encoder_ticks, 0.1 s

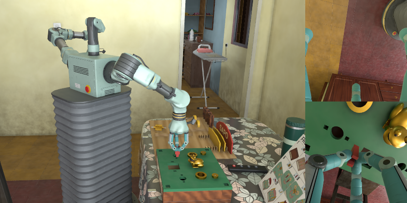R joints 62 134 -100 117 -102 64 -86, 34 -609 144, 0 0 -100, -68 -73 0, 5, tips 0 -16 146, 6 4 145, -7 4 144. L joints -5 115 6 103 -97 102 -107, 360 502 338, 0 0 -100, 0 -100 0, 142, tips 0 82 147, 71 -41 147, -71 -41 147. Torso joints 369. Base. Camera -886 -1298 737, 70 65 -30, 68 -73 1
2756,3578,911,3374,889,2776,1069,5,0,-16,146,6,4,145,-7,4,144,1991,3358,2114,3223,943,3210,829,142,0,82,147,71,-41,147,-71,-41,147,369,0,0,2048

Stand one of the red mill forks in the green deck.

2786,3619,853,3253,957,2777,875,0,0,3,136,1,-10,138,-2,-8,138,1989,3359,2115,3222,943,3209,829,142,0,82,147,71,-41,147,-71,-41,147,369,0,0,2048
